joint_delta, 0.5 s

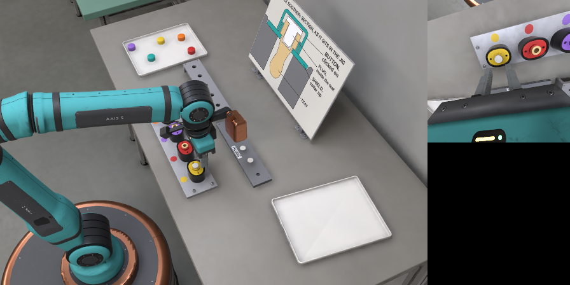R joints -6 -21 121 0 79 -10, 441 39 933, 1 -1 -100, -28 96 -1, 30. Camera 407 -778 2003, 6 63 -78, 99 -13 -4

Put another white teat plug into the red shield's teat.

R499625406500469501500
